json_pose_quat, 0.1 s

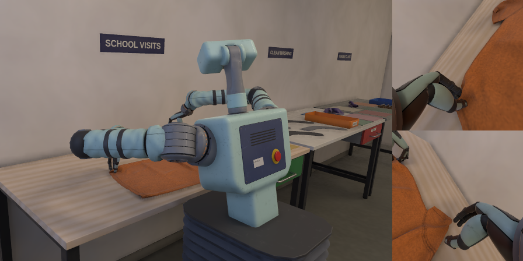R 624 -228 934, 0 0 -100, 94 33 0, 32, tips 13 17 105, 18 62 105, 4 62 105. L 628 115 814, 0 0 -100, -98 21 0, 6, tips 13 -30 105, 18 -47 107, 4 -48 105. Base. Camera -557 851 1336, 67 -70 -24, -71 -70 5
{"right": {"position": [0.624, -0.228, 0.934], "rotation": [0.001, 0.578, 0.816, -0.001], "gripper": 0.032, "thumb": [0.013, 0.017, 0.105], "index": [0.018, 0.062, 0.105], "middle": [0.004, 0.062, 0.105]}, "left": {"position": [0.628, 0.115, 0.814], "rotation": [0.001, -0.630, 0.777, 0.000], "gripper": 0.006, "thumb": [0.013, -0.030, 0.105], "index": [0.018, -0.047, 0.107], "middle": [0.004, -0.048, 0.105]}, "base": [0.000, 0.000, 0.000]}

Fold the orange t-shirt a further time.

{"right": {"position": [0.625, -0.228, 0.934], "middle": [0.004, 0.061, 0.105]}, "left": {"position": [0.625, 0.116, 0.812], "rotation": [0.000, -0.630, 0.777, 0.002], "gripper": 0.000, "thumb": [0.013, -0.036, 0.105], "index": [0.018, -0.039, 0.105], "middle": [0.004, -0.043, 0.105]}}
